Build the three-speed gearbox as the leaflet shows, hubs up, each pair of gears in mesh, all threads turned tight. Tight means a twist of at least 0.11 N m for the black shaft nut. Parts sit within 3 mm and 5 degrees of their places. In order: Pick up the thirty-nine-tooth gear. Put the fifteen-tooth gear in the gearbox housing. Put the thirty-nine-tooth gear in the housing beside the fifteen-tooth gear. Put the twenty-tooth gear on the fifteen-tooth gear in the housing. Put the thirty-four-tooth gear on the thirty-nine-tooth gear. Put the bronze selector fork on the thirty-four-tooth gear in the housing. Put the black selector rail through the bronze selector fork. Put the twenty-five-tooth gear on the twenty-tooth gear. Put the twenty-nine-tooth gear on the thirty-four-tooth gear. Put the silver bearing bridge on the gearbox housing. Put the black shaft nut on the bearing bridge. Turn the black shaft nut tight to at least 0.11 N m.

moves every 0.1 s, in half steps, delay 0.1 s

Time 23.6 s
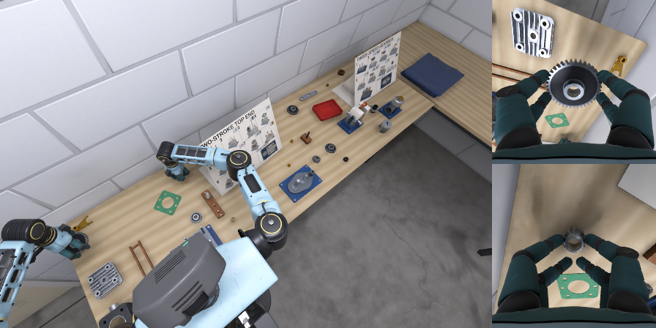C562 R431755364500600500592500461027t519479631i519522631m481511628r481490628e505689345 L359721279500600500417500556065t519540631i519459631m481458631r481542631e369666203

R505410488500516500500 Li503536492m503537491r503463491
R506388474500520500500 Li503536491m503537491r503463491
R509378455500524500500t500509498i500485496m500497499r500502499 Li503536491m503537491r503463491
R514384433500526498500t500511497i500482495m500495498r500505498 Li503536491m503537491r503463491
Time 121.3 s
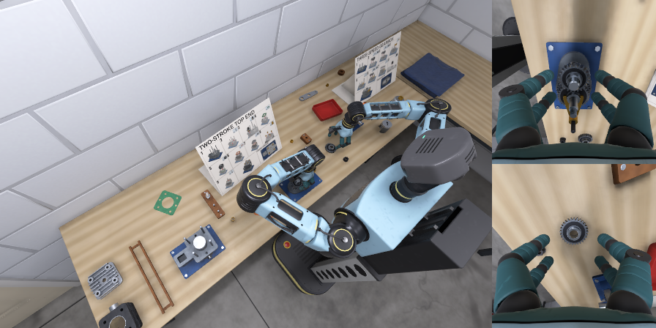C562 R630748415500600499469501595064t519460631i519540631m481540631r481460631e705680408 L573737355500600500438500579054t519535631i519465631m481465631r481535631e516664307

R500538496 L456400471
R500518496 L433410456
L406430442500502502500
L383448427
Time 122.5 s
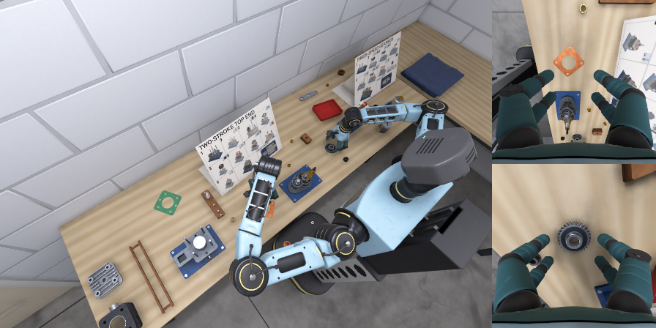C562 R630753415499600500469500595064t519459631i519540631m481540631r481460631e705681408 L524712326500600501439500579053t519535631i519465631m481465631r481535631e513668251

L458492473
hold
hold
L500498496500498500500
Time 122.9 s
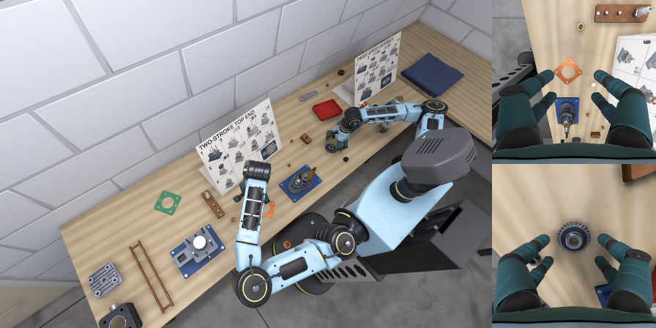C562 R630753415499600500469500595064t519459631i519540631m481540631r481460631e705681408 L518711323500600500439500579053t519535631i519465631m481465631r481535631e514669248

hold
hold
R498516498 L502500500500500500500
R496532498
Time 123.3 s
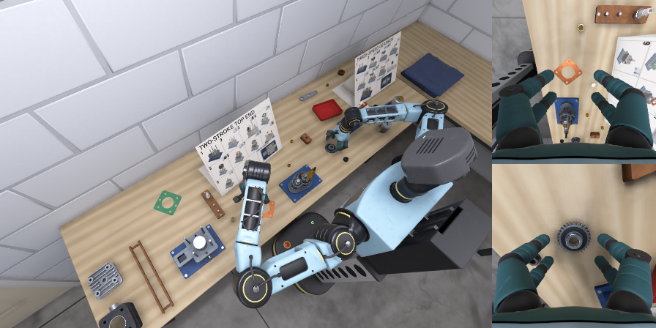C562 R630754415499600500469500595064t519459631i519540631m481540631r481460631e704682408 L519711323500600500438500579053t519535631i519465631m481465631r481535631e514669248

R496544498500500498500
R498544498
R500538498
R502528498
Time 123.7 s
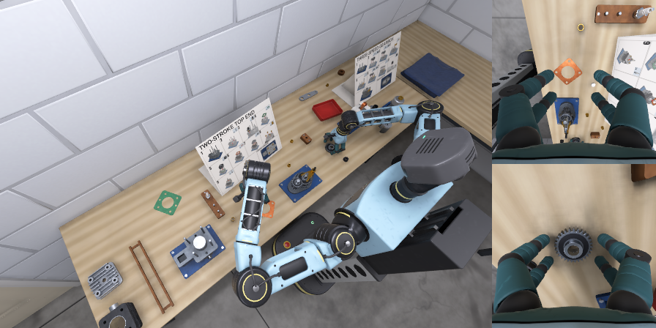C562 R629761415500600499469501595064t519459631i519540631m481540631r481460631e702684409 L518711323500600500438500579053t519535631i519465631m481465631r481535631e514669248

R502516498
R502508498
hold
Rt500506500i500494500m500494500r500506500
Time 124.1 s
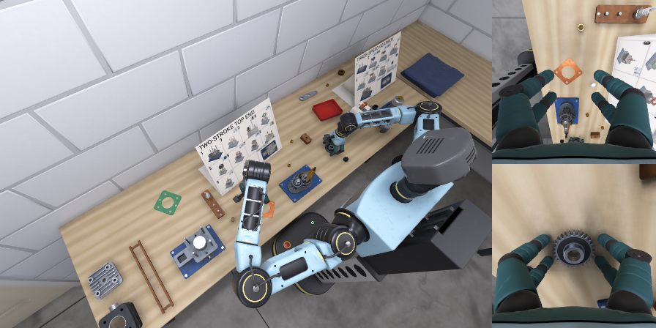C562 R629763415500600500469500595065t519460631i519540631m481540631r481460631e702685409 L519711323500600500438500579053t519535631i519465631m481465631r481535631e514669248

Rt500512500i500488500m500488500r500512500
Rt500512500
Rt500511500i500488500m500488500r500512500
Rt500499500i500495500m500500499r500501500
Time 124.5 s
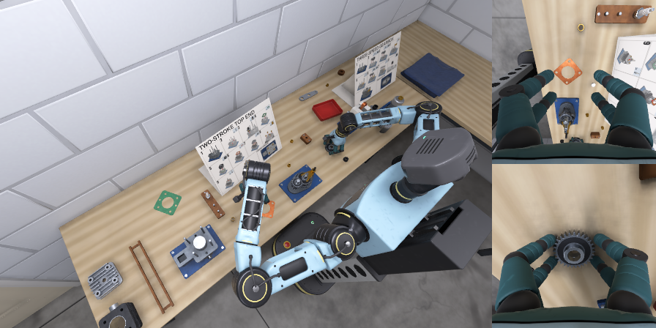C562 R629762415500600500469500595048t519469631i519533631m481533631r481468631e702684409 L519711323500600500438500579053t519535631i519465631m481465631r481535631e514669248

Rt500501500i500499500m500498500r500501500
Rt500509498i500486497m500484497r500515497
Rt500520495i500473492m500471492r500528492
Rt500526491i500463486m500462485r500538485
R502498498t500523492
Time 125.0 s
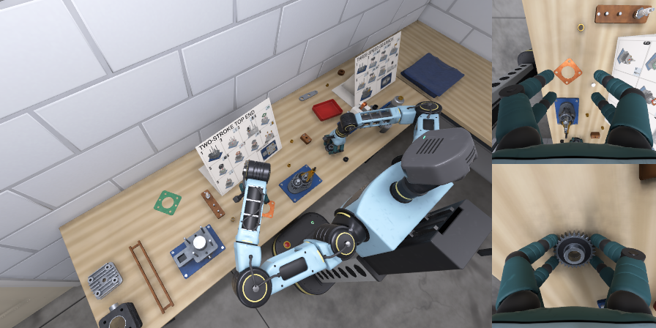C562 R629762415500600500469500595042t519472630i519530631m481532631r481470631e702685409 L518711323500600500438500579053t519535631i519465631m481465631r481535631e514669248

R502492498
R502484498m500463486r500535486
R502476498t499521493
R502470498
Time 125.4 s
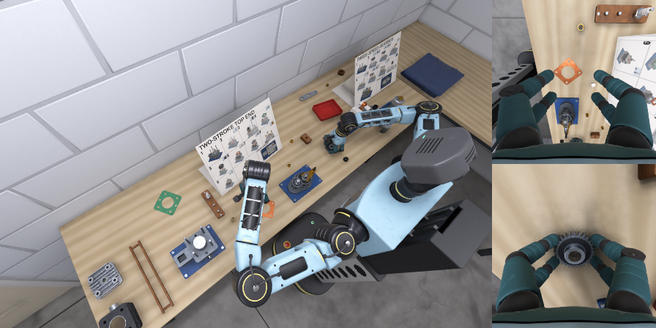C562 R629761415500600500469500595041t519473630i519530631m481532631r481470631e702684409 L519711323500600500438500579053t519535631i519465631m481465631r481535631e514669248

R502470498
R500476500
hold
hold
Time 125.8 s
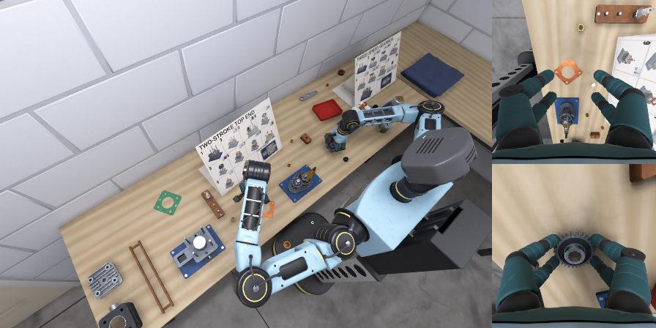C562 R629757415500600500469500595041t519473630i519530631m481532631r481470631e703683409 L519711323500600500438500579053t519535631i519465631m481465631r481535631e514669248

hold
hold
R500476496502496500500
R495456492502494500500
R485432479502490500500
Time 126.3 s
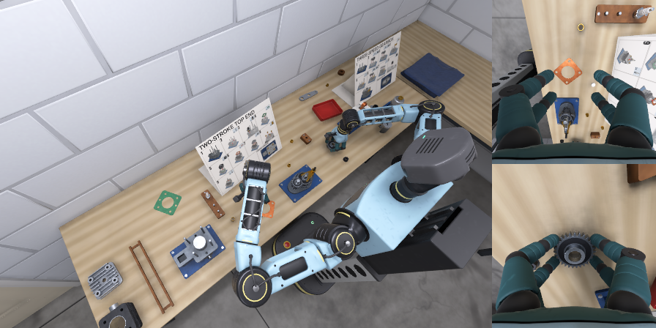C562 R629754414500600500468500595041t519473630i519530631m481532631r481470631e703682409 L519711323500600500438500579053t519535631i519465631m481465631r481535631e514669248

R469420462500488500500e481482513
R448422435500484500500e452488525
R428432412500482500500e424490537
R411446393500480500500
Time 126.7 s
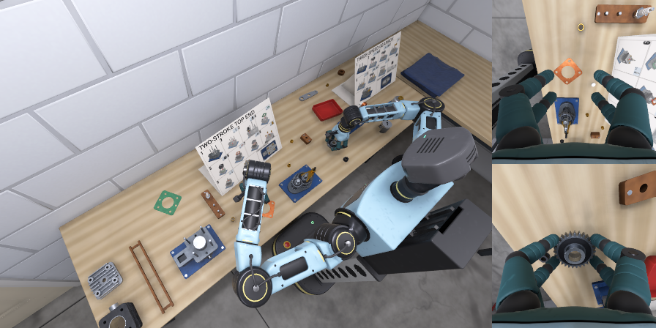C562 R622743406500600500461500592041t519473630i519530631m481532631r481470631e698680412 L519711323500600500438500579053t519535631i519465631m481465631r481535631e514669248

R402456380500480500500
R396462372500480500500 L500498498
R395466368500478500500
R395468370500478500500
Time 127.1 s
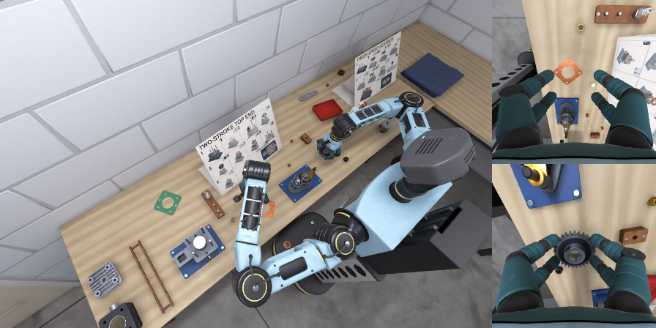C562 R605736387501600501451499587041t519473630i519530631m481532631r481470631e675681418 L518711323500600500438500579053t519535631i519465631m481465631r481535631e514669248

R400470374500480500500
R408476386500482502500
R423486401500484502500
R443498426500488502500
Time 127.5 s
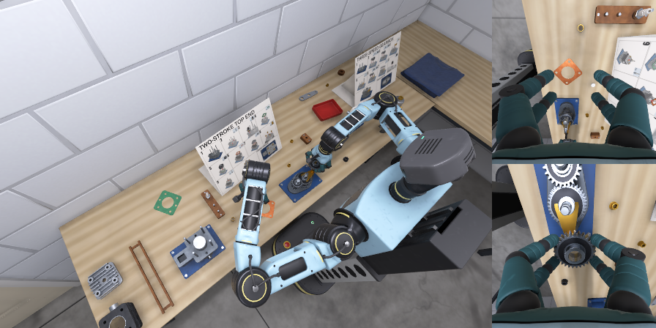C562 R590733369501600502442499581041t519473630i519530631m481532631r481470631e649681416 L518711323500600500438500579053t519535631i519465631m481465631r481535631e514669248

R461510448498492502500
R478510471498494502500
hold
hold
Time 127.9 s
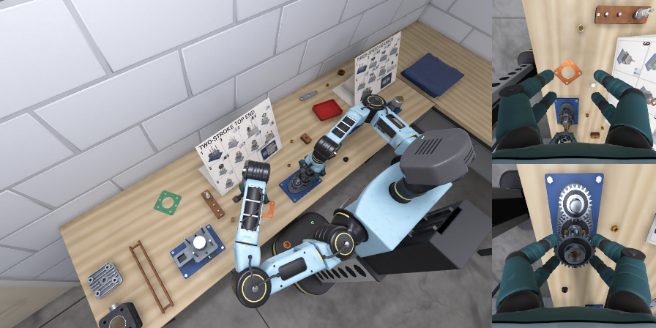C562 R585734362501600502438499579041t519473630i519530631m481532631r481470631e641682413 L518711323500600500438500579053t519535631i519465631m481465631r481535631e514669248

hold
hold
R500508500500494500500
R500516502500490500500
R500524502500488500500
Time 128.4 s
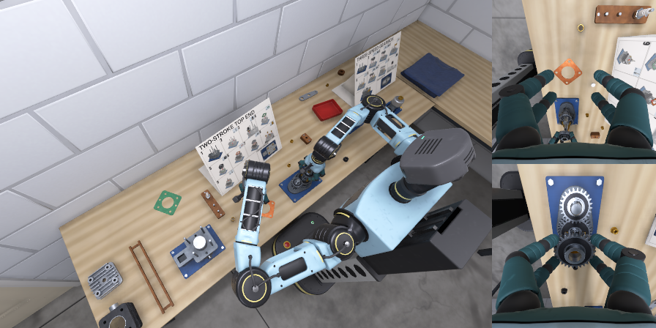C562 R584735362501600501437499578041t519473630i519530631m481532631r481470631e641682412 L518711323500600500438500579053t519535631i519465631m481465631r481535631e514669248

R502528502500490500500
R502526500500492502500
R502524500500496502500
R502522500
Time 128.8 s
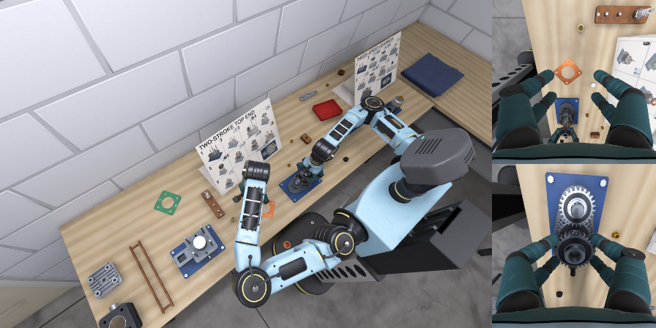C562 R584739363500600501433499574041t519473630i519530631m481532631r481470631e641684412 L518711323500600500438500579053t519535631i519465631m481465631r481535631e514669248

R502524500
R502522500
R502520500
R502518500
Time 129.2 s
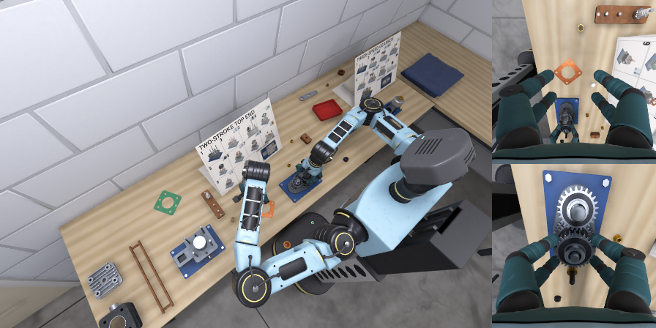C562 R584743363500600501433499574041t519473630i519530631m481532631r481470631e642686412 L518711323500600500438500579053t519535631i519465631m481465631r481535631e514669248

R502518500
hold
hold
hold
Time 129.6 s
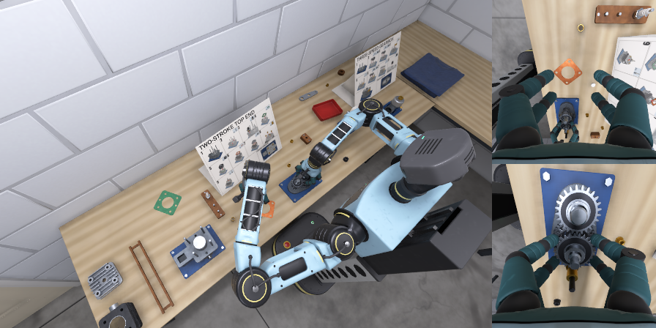C562 R584746363500600501433499574041t519473630i519530631m481532631r481470631e642687412 L518711323500600500438500579053t519535631i519465631m481465631r481535631e514669248

hold
R502500500t500516496i501473491m501471491r501527491
Rt500505499i500490498m500490498r500510498
Rt500499500i500501500m500501500r500499500
Rt500497500i500503500m500503500r500497500
Rt500495500i500505500m500505500r500495500
Rt499490500i500509500m500509500r500491500
